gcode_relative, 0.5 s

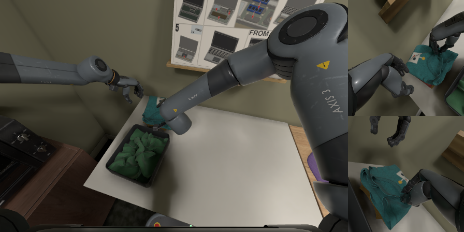R 581 28 85, 37 7 -93, 91 17 38, 0, tips 16 36 125, 24 50 125, 6 51 126, -13 47 121. L 617 193 168, 1 -1 -100, -76 65 -2, 38, tips 17 -19 123, 26 -74 125, 6 -74 125, -15 -74 121. Base. Head 0 49. Camera 129 0 588, 66 0 -75, 0 -100 0

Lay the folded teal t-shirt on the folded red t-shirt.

T1 G91 G1 X-2.9 Y0.2 Z-1.3 A0.0 B-0.5 C0.5 S0.0
T2 G91 G1 X0.0 Y0.0 Z0.0 A0.0 B0.0 C0.0 S38.5
